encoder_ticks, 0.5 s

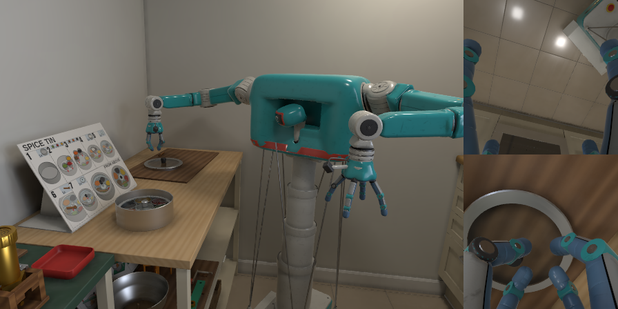R joints -36 73 33 95 80 -88 68, 208 -677 114, 1 0 -100, 13 -99 0, 27, tips 0 -20 123, 21 0 123, 0 20 123, -20 0 123. L joints 56 74 -58 122 -96 86 -30, 375 310 148, 0 0 -100, 0 -100 0, 126, tips 0 73 123, 73 0 123, 0 -73 123, -73 0 123. Torso joints 528. Base. Camera 1222 518 492, -78 -57 -26, -59 80 2
1633,2884,2422,3131,2956,1049,2824,27,0,-20,123,21,0,123,0,20,123,-20,0,123,2682,2888,1385,3441,957,3029,1705,126,0,73,123,73,0,123,0,-73,123,-73,0,123,528,0,0,2048

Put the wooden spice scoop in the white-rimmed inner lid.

1543,2829,2539,2965,2945,1046,2738,27,0,-20,123,21,0,123,0,20,123,-20,0,123,2682,2889,1385,3442,956,3029,1706,126,0,73,123,73,0,123,0,-73,123,-73,0,123,528,0,0,2048
